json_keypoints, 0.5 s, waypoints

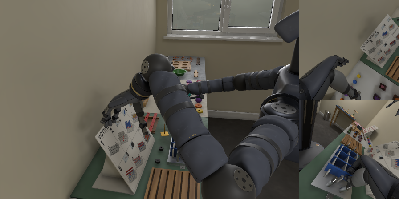R 529 -193 80, -9 9 -99, -31 94 11, 0, tips 15 38 125, 16 54 126, 7 43 70, -10 40 62, -22 40 57. L 450 399 426, 0 0 -100, -100 0 0, 96, tips 15 12 123, 21 -106 124, 4 -106 125, -13 -107 122, -28 -104 102. Base. Camera 42 937 813, 48 -78 -41, -85 -52 -1
{"right": {"points": [538.9, -204.4, 199.3, 531.7, -202.7, 79.1, 525.5, -183.9, 81.4], "thumb": [15.1, 37.9, 124.6], "index": [16.4, 53.7, 126.2], "middle": [6.6, 43.4, 70.0], "ring": [-10.1, 40.0, 62.4], "little": [-21.7, 39.5, 56.5]}, "left": {"points": [450.2, 399.5, 546.2, 392.1, 399.5, 426.3, 508.1, 399.5, 426.2], "thumb": [15.1, 12.0, 123.1], "index": [21.1, -105.7, 124.2], "middle": [4.0, -106.2, 125.3], "ring": [-12.5, -106.9, 121.5], "little": [-28.1, -104.4, 102.2]}, "base": [0.0, 0.0, 0.000]}

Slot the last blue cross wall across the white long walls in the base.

{"right": {"points": [538.4, -201.2, 194.8, 532.0, -201.8, 74.6, 525.6, -183.0, 76.5], "thumb": [17.1, 45.9, 122.6], "index": [17.4, 45.7, 124.2], "middle": [6.6, 43.4, 68.0], "ring": [-10.2, 41.0, 60.4], "little": [-20.7, 40.5, 55.5]}, "left": {"points": [449.7, 399.5, 546.3, 391.6, 399.5, 426.3, 507.6, 399.5, 426.2]}}
